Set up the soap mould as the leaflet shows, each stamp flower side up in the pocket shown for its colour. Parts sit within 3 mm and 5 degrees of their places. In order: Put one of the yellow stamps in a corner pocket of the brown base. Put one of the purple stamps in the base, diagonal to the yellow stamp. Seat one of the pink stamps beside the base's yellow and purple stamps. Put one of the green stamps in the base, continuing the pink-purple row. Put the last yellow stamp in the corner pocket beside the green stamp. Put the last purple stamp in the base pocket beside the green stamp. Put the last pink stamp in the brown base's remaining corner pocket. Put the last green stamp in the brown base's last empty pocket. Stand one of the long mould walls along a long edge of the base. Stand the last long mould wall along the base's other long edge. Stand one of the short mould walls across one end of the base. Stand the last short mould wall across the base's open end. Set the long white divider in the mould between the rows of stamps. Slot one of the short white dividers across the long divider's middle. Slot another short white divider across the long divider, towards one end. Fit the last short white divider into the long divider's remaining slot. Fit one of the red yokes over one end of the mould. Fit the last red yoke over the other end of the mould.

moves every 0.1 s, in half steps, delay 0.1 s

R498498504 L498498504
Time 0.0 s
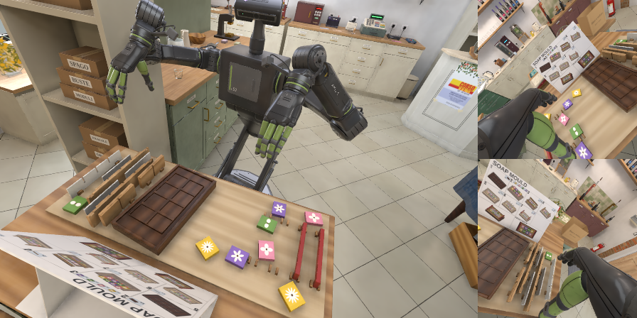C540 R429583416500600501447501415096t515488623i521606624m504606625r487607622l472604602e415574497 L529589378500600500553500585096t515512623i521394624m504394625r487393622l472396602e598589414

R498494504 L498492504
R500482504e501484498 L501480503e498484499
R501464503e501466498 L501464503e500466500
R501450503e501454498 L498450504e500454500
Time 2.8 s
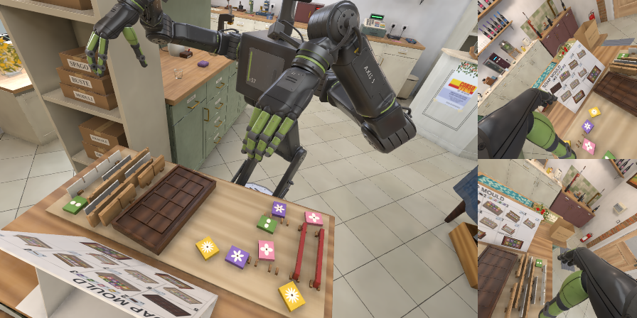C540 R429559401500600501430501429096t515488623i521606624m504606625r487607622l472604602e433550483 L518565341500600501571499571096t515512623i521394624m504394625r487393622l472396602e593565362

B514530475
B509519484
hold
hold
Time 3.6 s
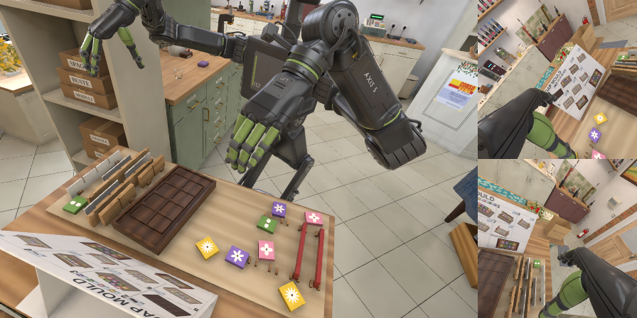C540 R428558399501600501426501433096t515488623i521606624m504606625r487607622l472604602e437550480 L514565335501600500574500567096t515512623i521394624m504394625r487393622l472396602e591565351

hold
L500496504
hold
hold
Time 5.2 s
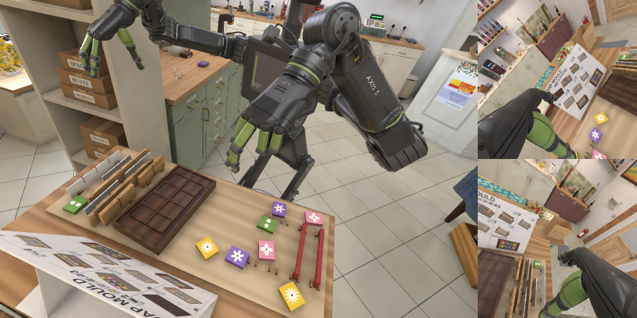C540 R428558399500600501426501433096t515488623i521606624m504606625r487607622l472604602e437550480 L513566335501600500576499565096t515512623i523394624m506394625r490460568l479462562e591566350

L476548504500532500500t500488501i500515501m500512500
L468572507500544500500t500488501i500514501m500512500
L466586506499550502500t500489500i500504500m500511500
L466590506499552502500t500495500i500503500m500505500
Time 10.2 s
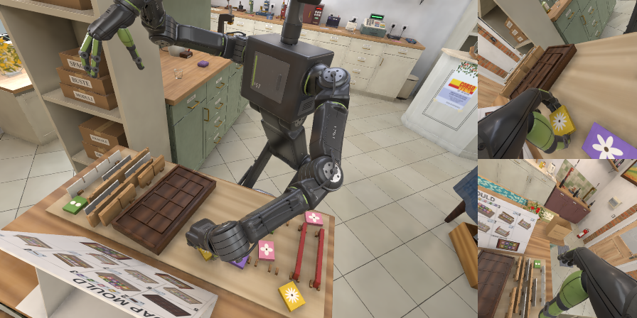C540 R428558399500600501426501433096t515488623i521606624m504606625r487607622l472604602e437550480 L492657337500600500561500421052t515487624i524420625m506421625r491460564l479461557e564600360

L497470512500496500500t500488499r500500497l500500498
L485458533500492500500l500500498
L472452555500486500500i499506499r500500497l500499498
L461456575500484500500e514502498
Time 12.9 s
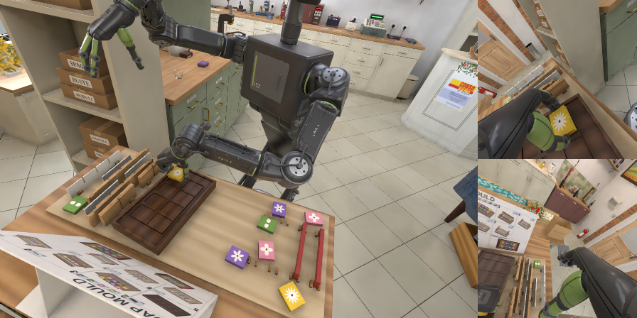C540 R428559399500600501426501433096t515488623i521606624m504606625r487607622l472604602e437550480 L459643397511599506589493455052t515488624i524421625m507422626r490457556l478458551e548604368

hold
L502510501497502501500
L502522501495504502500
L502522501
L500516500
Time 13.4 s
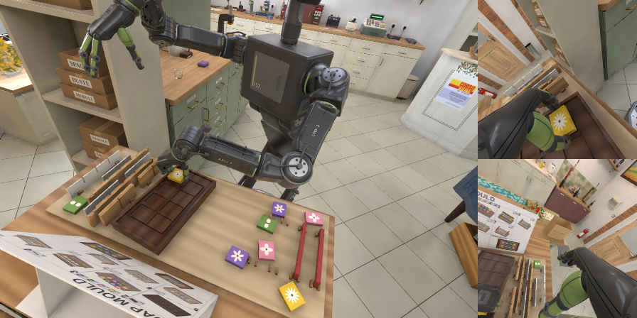C540 R428559399500600501426501433096t515488623i521606624m504606625r487607622l472604602e437550480 L459646397510599504588493453052t515488624i524421625m507422626r490457556l478458551e549606369

L497508501497500501500
L497502503497500503500
L499500502494500504500
L501500503492500503500t500491500i500504500m500505499
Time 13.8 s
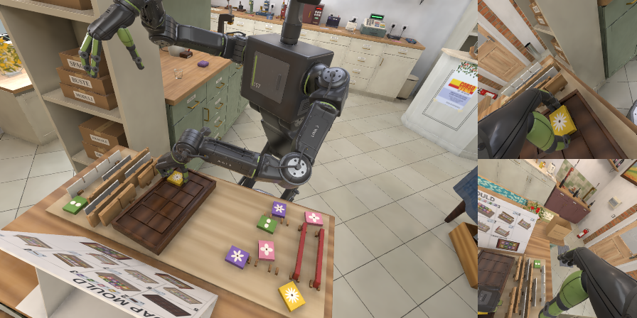C540 R428559399500600501426501433096t515488623i521606624m504606625r487607622l472604602e437550480 L459648397509600502588493453052t515488624i524421625m507422625r490457556l478458551e548606369

L504498502495500502500t500497500i500501500m500502500
Lt500501500i500499500m500499500
Lt500503500i500497500m500497500
L502498501t500504500i500496500m500496500
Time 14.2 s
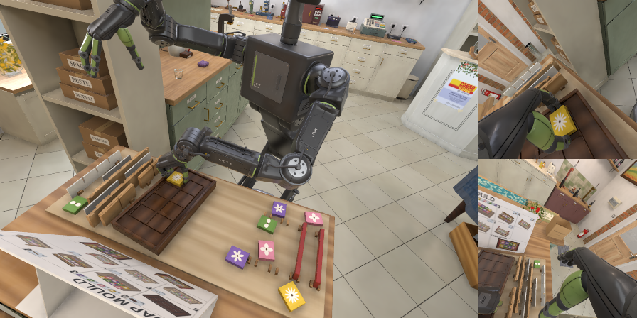C540 R428558399500600501426501433096t515488623i521606624m504606625r487607622l472604602e437550480 L459648397508600499588492453055t515490625i524420625m507421626r490457556l478458551e549606369

hold
Lt500501500i500497500m500497500r500501502l500501501
Lt500499500r500502506l501502505
Lt500498500r500501504l500501504
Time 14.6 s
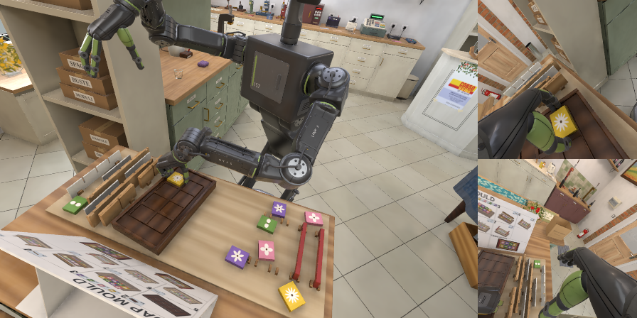C540 R428559399500600501426501433096t515488623i521606624m504606625r487607622l472604602e437550480 L459648397508600499588492454061t515493625i524416625m507417626r490458557l478459551e549606369

Lr500503504l501502504
Lr500502504l500501504
Ll501501504
hold
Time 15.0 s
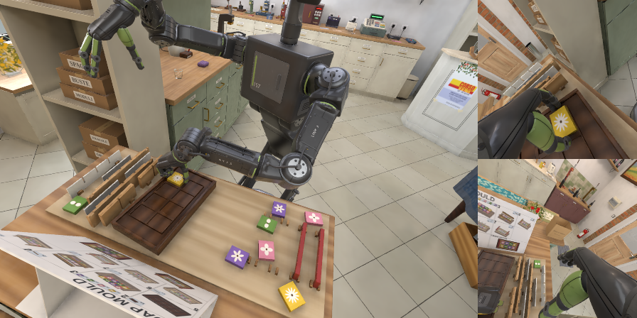C540 R428559399500600501426501433096t515488623i521606624m504606625r487607622l472604602e437550480 L459648397508600499588492454061t515491625i524416625m507416626r490461563l479461557e549606369

L502496501r500500502
L504486502
L509474500500502500500r500499501
L536466493501516503500r500499501
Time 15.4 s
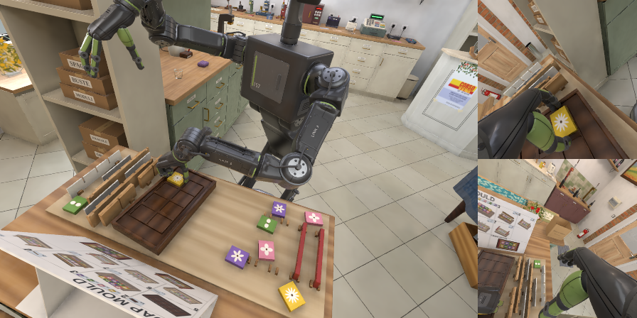C540 R428559399500600501426501433096t515488623i521606624m504606625r487607622l472604602e437550480 L459647397508600499588492453060t515491625i524416625m507416626r490461565l479461559e549605368

L568468485503532503500t500505500i500495500m499495500
L591478478504540502500
L600488478504542502500
L603496477504542502500
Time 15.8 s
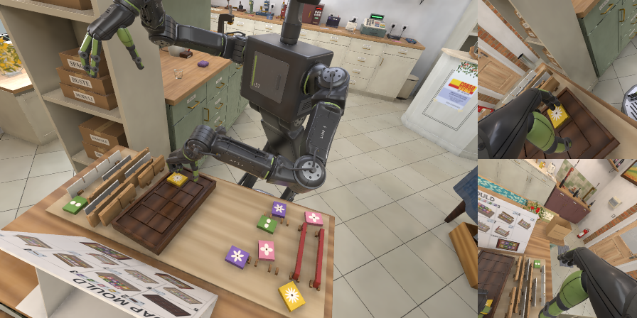C540 R428558399500600501426501433096t515488623i521606624m504606625r487607622l472604602e437550480 L474641394506600499575495434069t515495625i524411625m506412626r490460566l479461559e562604362

L603500477502542501500
L602502479502542501500
L602504479502542501500
L602506479503542499500
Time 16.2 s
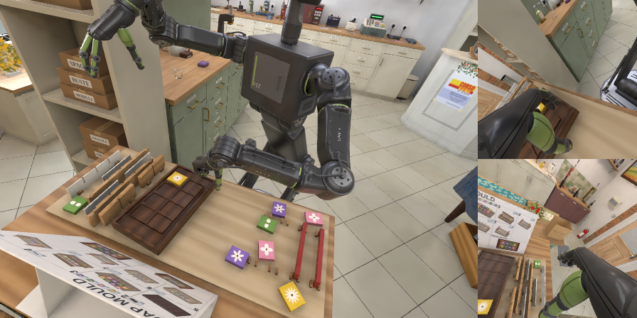C540 R428558399500600501426501433096t515488623i521606624m504606625r487607622l472604602e437550480 L495642389504600499552497415070t515496625i524411625m506411626r490460566l479461559e579603359

L602506479503544499500
L602508479502544501500
L602510479504542502500
L603512477502542501500
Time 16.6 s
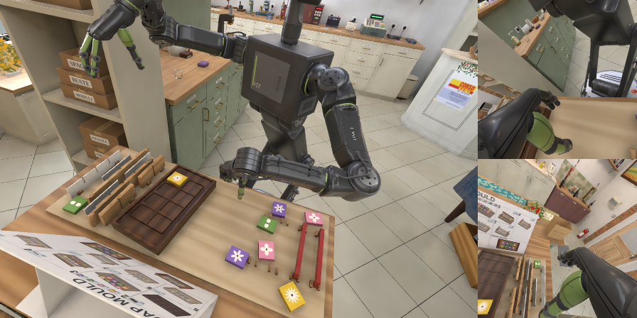C540 R428558399500600501426501433096t515488623i521606624m504606625r487607622l472604602e437550480 L517643384502600499523499403070t515496625i524411625m506411626r490460566l479461559e594599358

L602512479502544501500e562470500
L602512479502544501500
L598514479500540500500
L583514483500534500500
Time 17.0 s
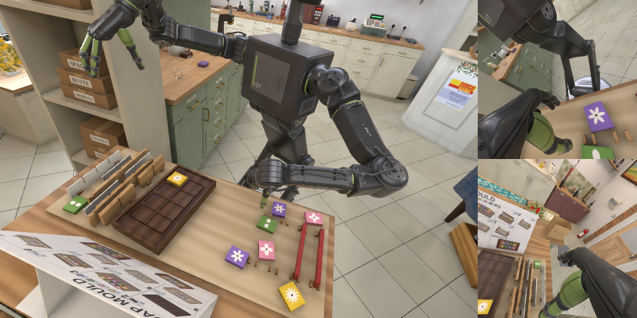C540 R428558399500600501426501433096t515488623i521606624m504606625r487607622l472604602e437550480 L539646379500600500492500400070t515496625i524411625m506411626r490460566l479461559e608593359

L565514488500528500500
L541510492500520500500
L521506498
L508502502500504500500
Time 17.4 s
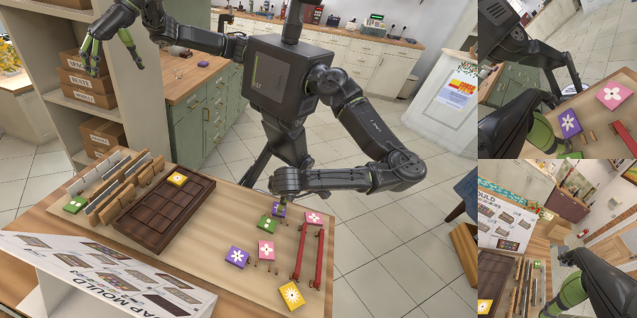C540 R428558399500600501426501433096t515488623i521606624m504606625r487607622l472604602e437550480 L551649376499600501474500404070t515496625i524411625m506411626r490460566l479461559e613590360

hold
hold
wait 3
L498498504
hold
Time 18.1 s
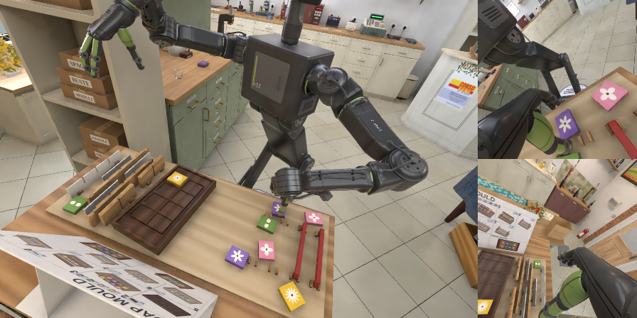C540 R428558399500600501426501433096t515488623i521606624m504606625r487607622l472604602e437550480 L551649376499600501473501404070t515496625i524411625m506411626r490460566l479461559e614590360

L498498504
hold
hold
L498518504499498497500
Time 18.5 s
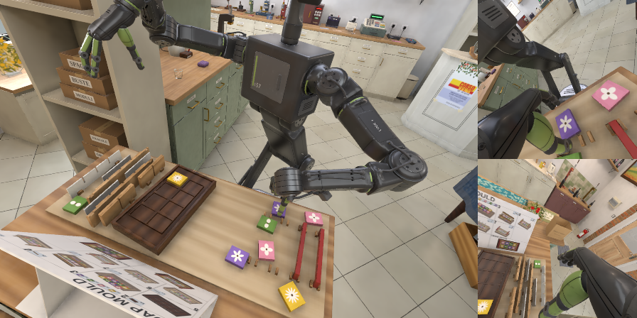C540 R428558399500600501426501433096t515488623i521606624m504606625r487607622l472604602e437550480 L551650376499600501473501404070t515496625i524411625m506411626r490460566l479461559e613590360

L496536505499494497500
L498536504
L501524503t500495500i500505500m500505500
hold
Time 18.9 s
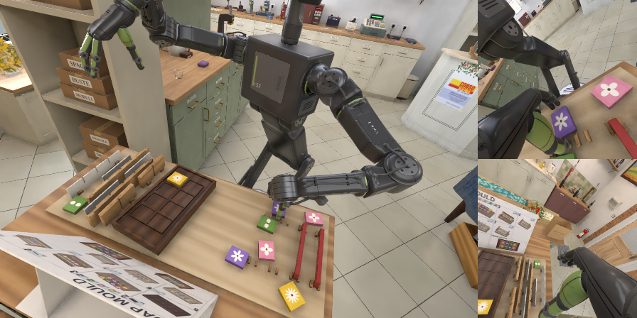C540 R428559399500600501426501433096t515488623i521606624m504606625r487607622l472604602e437550480 L550657377501600501475501403068t515495625i524412625m506412626r490460566l479461559e612593361

L501502503i500505500m500505500
Lt500496500i500505500m500505500
Lt500496500i500505500m500505500
Li500505500m500505500
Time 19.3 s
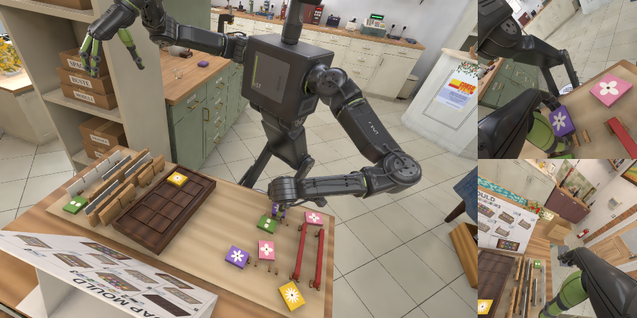C540 R428558399500600501426501433096t515488623i521606624m504606625r487607622l472604602e437550480 L551657377500600500475501403056t515489625i524419625m506419626r490460566l479461559e612593361

Lt500496500i500505500m500505500
Lt500499500i500501500m500501500
Lt500494500i500501500m500502499r500500499
Lt500489499i499503500m500504499r500500497l500500498
L499494502t500488499i499505500m500505499
L497484503500496500500r500500497l501500497
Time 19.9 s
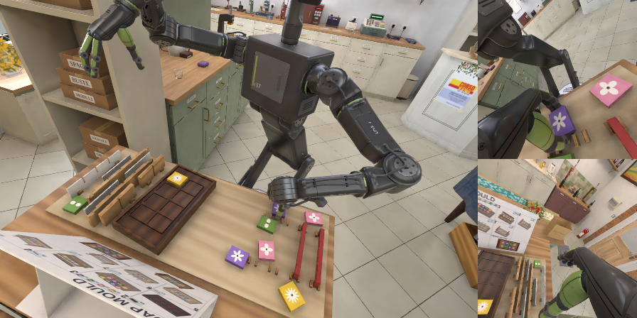C540 R428558399500600501426501433096t515488623i521606624m504606625r487607622l472604602e437550480 L551657376500600500475501403053t515488625i524420626m506420626r490460564l479461558e612593361

L492470503500490500500t501488499i500507499m500508499r500500497
L468456503500476500500l501499497
L438446505500464500500r500500497
L416452505500458500500
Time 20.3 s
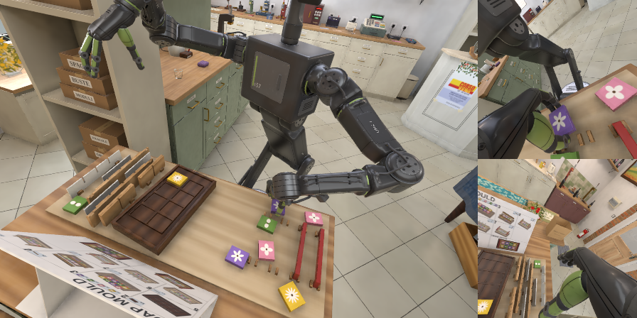C540 R428558399500600501426501433096t515488623i521606624m504606625r487607622l472604602e437550480 L546650376501600501488501401052t516488625i524421625m506421626r491460561l480461555e610592360

L405464505500456500500r499500497l500500498
L401476505500454500500
L399480504499454502500
L399484504499454502500m500506498r500499498l500499499e442514493
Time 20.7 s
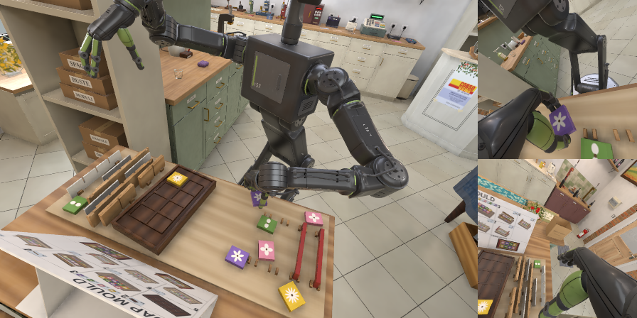C540 R428559399500600501426501433096t515488623i521606624m504606625r487607622l472604602e437550480 L525644377501600501521501402052t516488625i524421625m506421626r490460558l479460553e598597358

L398488506500454500500
L397492503504454502500
L397494503506454501500t500488499r500498499l500499499
L397496503506454501500
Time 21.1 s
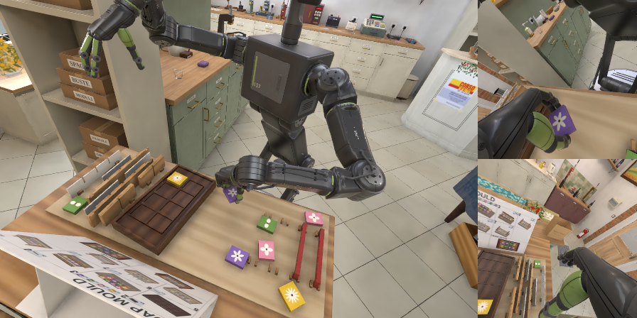C540 R428558399500600501426501433096t515488623i521606624m504606625r487607622l472604602e437550480 L503642377501600503552502415052t516488625i524421625m506421625r490459557l479459552e585600358

L397500503506454501500
L398502501507454499500
L402502503507454499500
L415504503505460498500
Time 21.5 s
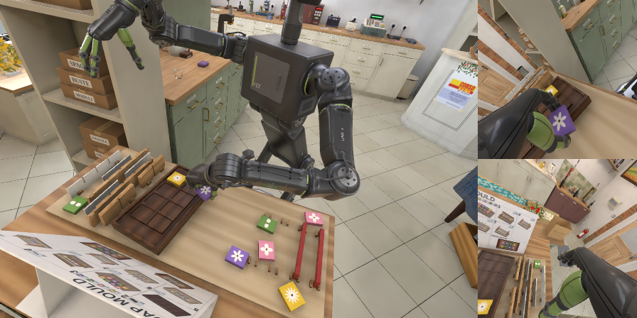C540 R428558399500600501426501433096t515488623i521606624m504606625r487607622l472604602e437550480 L481642378501600510578506437052t516488625i524421625m506421625r490458556l478459551e570603360

L433506502503470499500
L457506502502480501500
L479504502500490500500
L496502500500496500500
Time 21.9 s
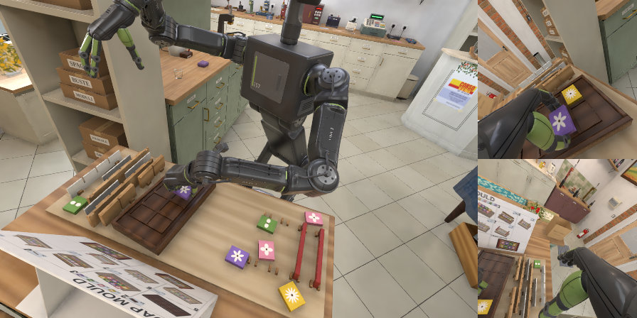C540 R428559399500600501426501433096t515488623i521606624m504606625r487607622l472604602e437550480 L467643378500599513589506454052t515488625i524421625m506421625r490458556l478459551e563604362

hold
hold
hold
hold
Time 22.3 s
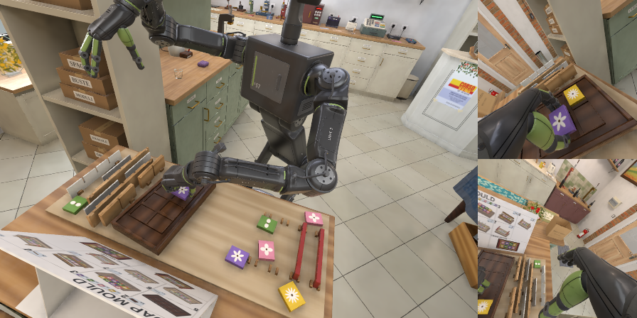C540 R428559399500600501426501433096t515488623i521606624m504606625r487607622l472604602e437550480 L467643378499599513589506455052t515488625i524421625m506421625r490458556l478459551e563604362

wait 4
L503510499501500498500
L503522497502498496500
L503524499
L502516501
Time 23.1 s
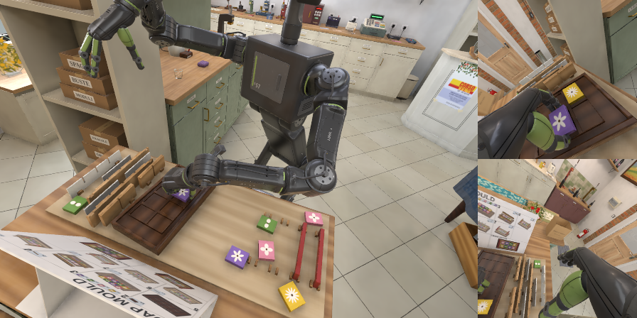C540 R428558399500600501426501433096t515488623i521606624m504606625r487607622l472604602e437550480 L467647377501599514590505456052t515488625i524421625m506421625r490458556l478459551e563606363

L503508499497500501500
L505502498497500503500
L504500500494500504500
L504500502494500504500t501491499i499505499m500505499
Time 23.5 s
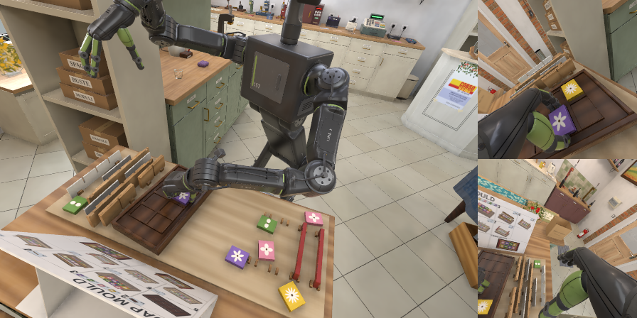C540 R428559399500600501426501433096t515488623i521606624m504606625r487607622l472604602e437550480 L468649377500599512589506456052t515488625i524421625m506421625r490458556l478459551e564606363

L503498503495500502500t500497500i500502500m500502500
Lt500501500i500499500m500499500
L502498501t500503500i500497500m500497500
Lt500504500i500496500m500497500
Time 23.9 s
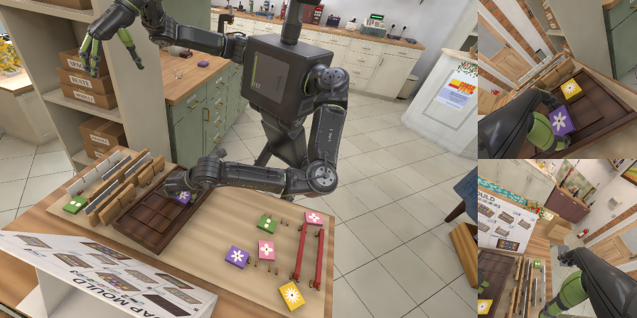C540 R428558399500600501426501433096t515488623i521606624m504606625r487607622l472604602e437550480 L468649377498600509589505456055t515489625i524420625m506420625r490458556l478459551e564606363

hold
Lt500501500m500499500
Li500499500m500498500r500501501l500501501
Li500499500
Lr500501502l500501502
Lr500500504l501502503
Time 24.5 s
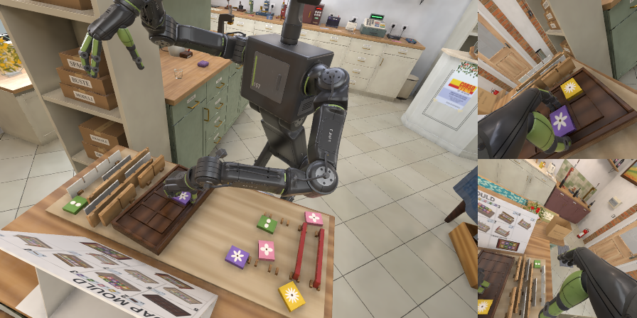C540 R428558399500600501426501433096t515488623i521606624m504606625r487607622l472604602e437550480 L468649377498600509589505456061t515491625i524416625m506416625r490459557l478460552e564606363

Lr500501503l501501505
Lt500499500r500501506l501501503
L501496503l500500502
L504484502r500500504l500500502
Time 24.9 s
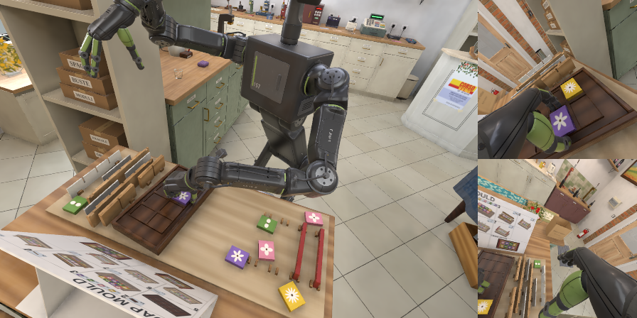C540 R428558399500600501426501433096t515488623i521606624m504606625r487607622l472604602e437550480 L468649377498600509589505456061t515491625i524416625m506416625r490460563l479461556e564606363

L511474496500504500500
L539472478499518502500r500500502l500500502
L571478460497534503500t500505500i500495500m500495500l500500502e540478479
L589486451497542503500
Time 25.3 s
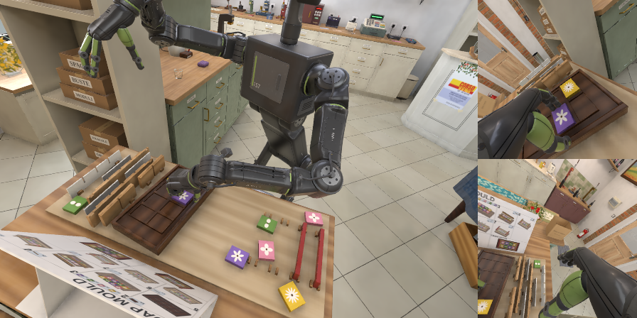C540 R428559399501600501426501433096t515488623i521606624m504606625r487607622l472604602e437550480 L476644372499600508583506444062t515491625i524415625m506415625r490460566l478461559e570603360

L595490447497546503500
L598494446497548503500
L595496447495548502500
L595498447496546500500
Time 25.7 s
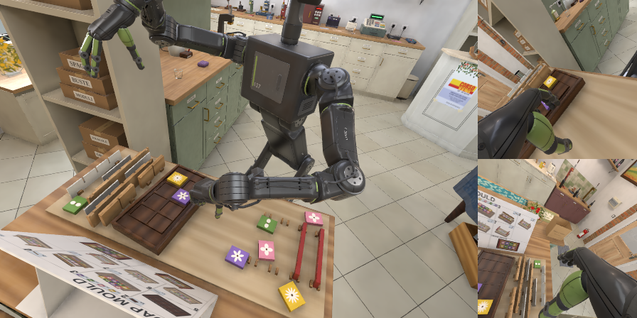C540 R428558399500600501426501433096t515488623i521606624m504606625r487607622l472604602e437550480 L496643360498600505559505419070t515495625i524411625m506411625r490460566l478461560e580600357

L597500448496546498500
L597504448496548498500
L595504447496548500500
L595508447496546500500e519478491
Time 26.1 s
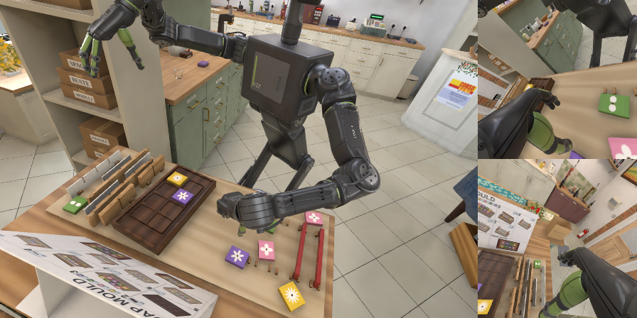C540 R428558399500600501426501433096t515488623i521606624m504606625r487607622l472604602e437550480 L516644349499600503528503404070t515495625i524411625m506411625r490460566l478461560e586596356

L592512448496546498500
L579518457496540498500
L561520469496532498500
L534518483499520497500
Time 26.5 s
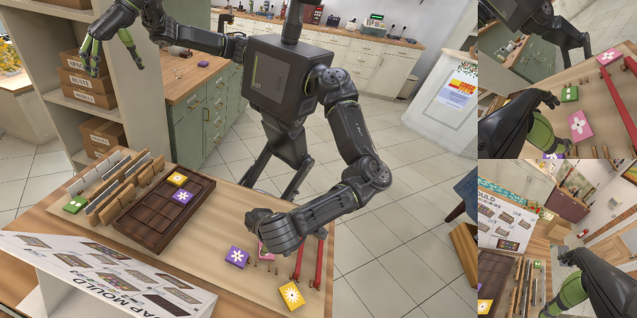C540 R428558399500600501426501433096t515488623i521606624m504606625r487607622l472604602e437550480 L533648339499600501499501400070t515495625i524411625m506411625r490460566l478461560e590594355

L514512493499510497500
L504506502
hold
hold
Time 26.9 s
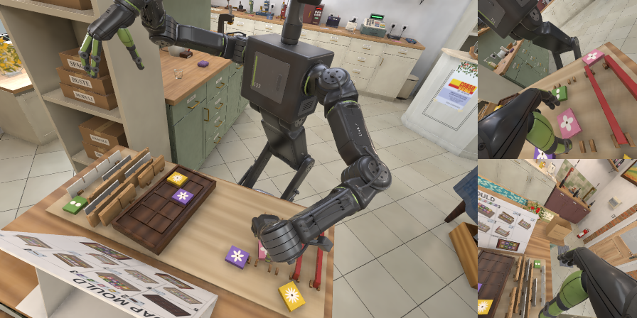C540 R428558399500600501426501433096t515488623i521606624m504606625r487607622l472604602e437550480 L535650338500600501495501400070t515495625i524411625m506411625r490460566l478461560e590594355

hold
L497502503
L492508503498500499500
L494522504
L498532504
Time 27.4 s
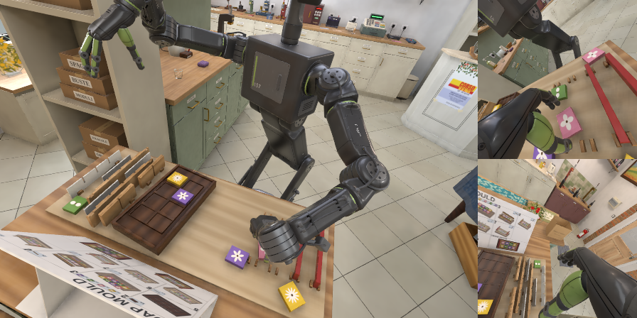C540 R428558399500600501426501433096t515488623i521606624m504606625r487607622l472604602e437550480 L534652338501600500495500400070t515495625i524411625m506411625r490460566l478461560e588595355

L501530503
L501518503t500496500i500505500m500505500
L501508503
Lt500496500i500505500m500505500
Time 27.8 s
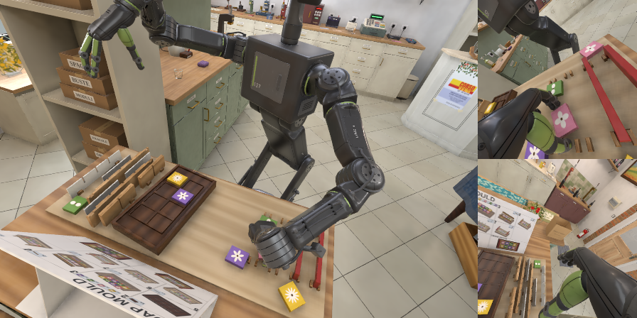C540 R428558399500600501426501433096t515488623i521606624m504606625r487607622l472604602e437550480 L534657338500600500495500400064t515493625i524415625m506414625r490460566l478461560e587597356

Lt500496500i500505500m500505500
Li500505500m500505500
Lt500496500i500505500m500505500
Lt500496500i500505500m500505500
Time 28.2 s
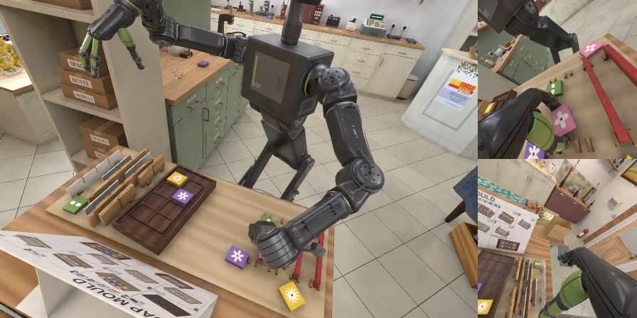C540 R428558399500600501426501433096t515488623i521606624m504606625r487607622l472604602e437550480 L534657338500600500495500400056t515489625i524420625m506418625r490460566l478461560e587597356

Lt500501500i499500500m500505500
Lm500505500
Lt500497500i500502500m500501500
Lt500491499i500504499m500502499r500500498l501500499
Lt500486499i500506499m500503499r500500497l501500497
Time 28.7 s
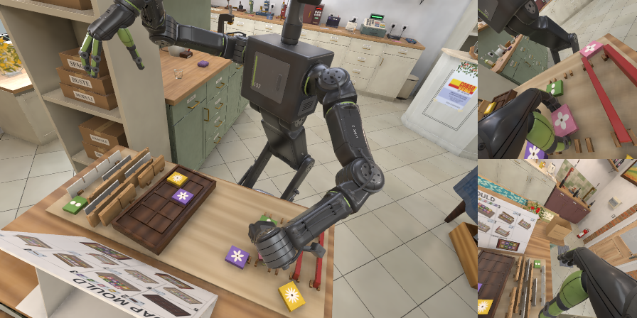C540 R428558399500600501426501433096t515488623i521606624m504606625r487607622l472604602e437550480 L534657338500600500495500400054t515490625i524421626m506421625r490460566l478461560e587597356

L498496504m500504499
L497484505500496500500t501488499i499507500m500506499r500500497l501500497
L491468511499490502500r500500497l501500497
L469456530499476502500
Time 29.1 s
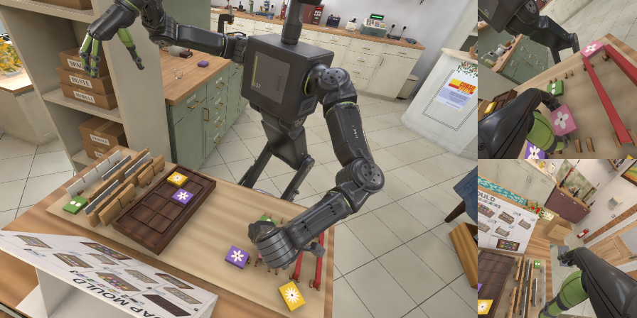C540 R428559398500600501426501433096t515488623i521606624m504606625r487607622l472604602e437550480 L534656338500600500497500400052t515488624i524422625m506421625r491460562l479461556e589596356

L443454551500464500500r499500497l500500498
L429460564500458500500r499500497l500500498e498500499
L419468571500456500500
L416474572500456500500
